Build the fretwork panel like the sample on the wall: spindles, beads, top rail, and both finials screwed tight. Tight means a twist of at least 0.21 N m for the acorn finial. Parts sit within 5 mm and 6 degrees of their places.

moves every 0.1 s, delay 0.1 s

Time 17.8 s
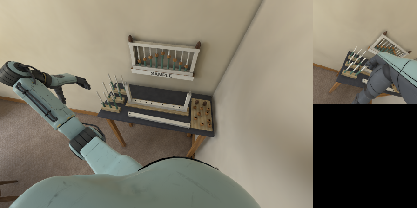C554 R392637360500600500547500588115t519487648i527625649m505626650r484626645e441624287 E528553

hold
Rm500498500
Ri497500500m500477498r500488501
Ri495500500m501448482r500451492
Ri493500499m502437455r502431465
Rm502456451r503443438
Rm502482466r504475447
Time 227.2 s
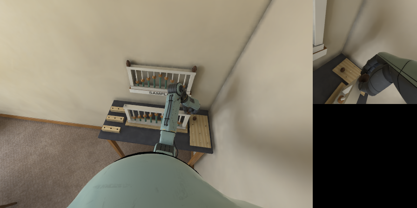C554 R560692371500600500599500489023t520535649i531576650m509577650r486552567e513658288 E491553

hold
R500499500500501500500
hold
Rt501514496m499491497
Rt500507498i500498499m499496498
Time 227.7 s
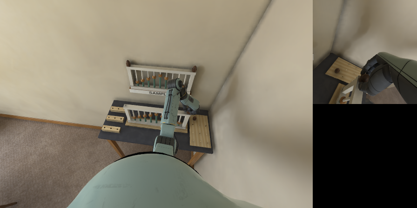C554 R560692371500600500595500470023t520535649i531576650m509577650r486552567e514655294 E491553

R500500500500499500500t500499500i500501500m501500500
R500500499500495500500m501500500
R500499499500490500500i500501500m500501500
R500500500500481500500t500499500i500501500
R500500500500471500500i500502500m500502500
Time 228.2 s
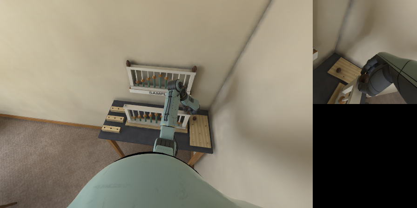C554 R560692371500600500598500481027t520532649i531578650m509578650r486552567e513656292 E491553

R500500499500465500500t499496500i500504500m500504500
R500499499501462500500i500503500
R500499499501461500500t500498500r500498503
R500500500501462500500r500497507
R500500500501464500500t500501500r500497508
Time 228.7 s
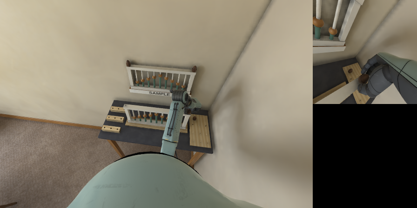C554 R560691371500600499587500549034t520529649i531582650m509582650r486551569e513664277 E491553

R500500500501465500500r500499507
R500501500500465501500m499500500r500500505
R501500500500465501500r500500503
R501500500500465501500
R500500500500465501500r500500501
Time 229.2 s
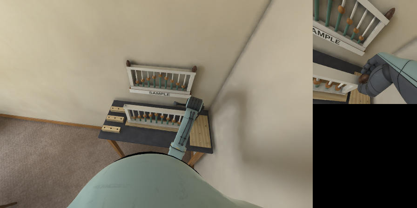C554 R561692371501600499537500593033t520530649i531582650m508582650r486549579e518666269 E491553

R500500500501465501500
R500500500500464501500
R500499500500463501500
R500500500500462501500
R501500500499460501500
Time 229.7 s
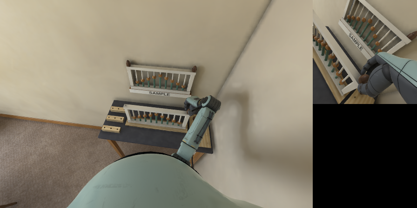C554 R561692370501600500469500595033t520530649i531582650m508582650r486549580e527662275 E491553

R501499500499459501500
R500499500500458501500
R499500500499459501500
R499499500499464500500
R500498500499473500500
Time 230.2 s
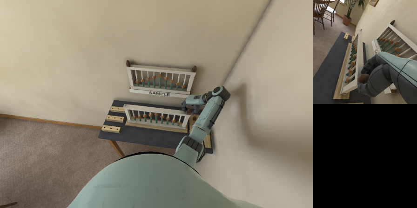C554 R561692370500600500411500546033t520530649i531582650m508582650r486549580e540649290 E491553

R500499500499486500500
hold
hold
R500499500500502500500t500502500m500499500
R500500500500503500500t500505500i500496500m500495500
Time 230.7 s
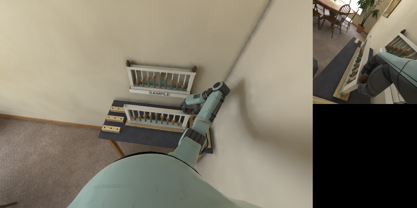C554 R561691371500600500404500529033t520530649i531582650m508582650r486549580e543643296 E491553

Rt500506500m500494500
R500500500500501500500t500506500i500495500m500494500
R500499500500505500500t500500499i500495500m500499499
R499500500500512500500t500504499i500499500m500497499
R500500500500524500500t501511497i499498499m500495498r500500498
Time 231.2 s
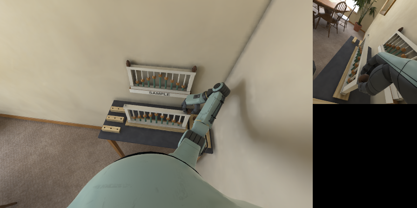C554 R561691371500600500407501537026t520533649i531577650m508578650r486549580e543644295 E491553

R500500500501535500500t502517496i499496498m500493497r500500496
R499500499501539500500t502518495i499493498m500492497
R499499499500540500500r500500497
R499500500500541500500t502516496r500500497
R499500500501540500500r500500497
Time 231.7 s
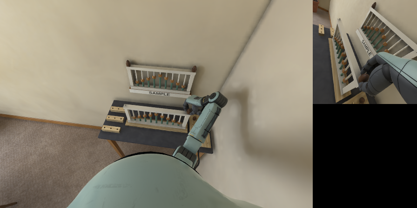C554 R561692370500600499451500587023t519535649i531577650m508577650r486549575e534657281 E491553

R499499500501538499500r500501497
R499499501500537499500t503516496r500501497
R499500501500536500500
R499500501500535499500r500501497
R499499501500534499500
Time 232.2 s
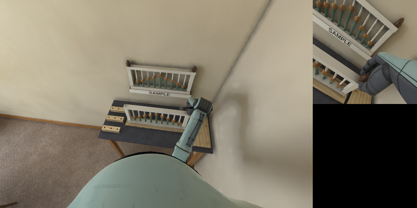C554 R561692370499600500521500598023t519535649i531577650m508577650r486550570e522665270 E491553

R500499501500534499500
R500500501499535499500r500501498
R500500501499535499500
R500500501499535500500
R500499501499536500500
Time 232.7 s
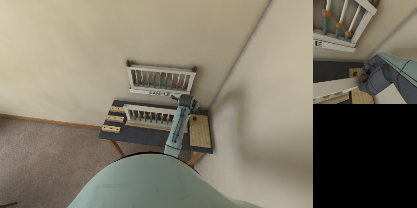C554 R561692370500600500577500564023t520535649i531577650m508577650r486552567e515666271 E491553

R500500501499537499500
R500500501499538499500
R501499501499539500500
R501499501499538500500
R501499501499534500500
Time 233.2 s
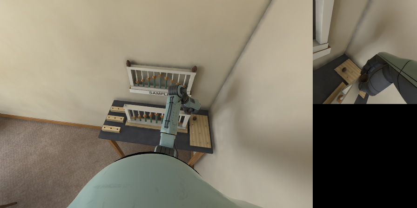C554 R561692371500600501600500497023t520535649i531577650m508577650r486552567e513660284 E491553

R501499500499523500500
R501499500
R501499500499502500500
hold
Rt503515496m500494498
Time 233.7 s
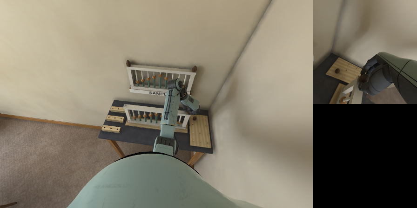C554 R561692371500600501595500469023t519535649i531577650m508577650r486552567e514655293 E491553

R501499500499499500500t501507498i499497499m500497499
R501499500499498500500t500499500i500501500m500501500
R501499500499494500500
R501499500499489500500i500501500m500501500
R500500500500480500500t500501500i500501500m500501500
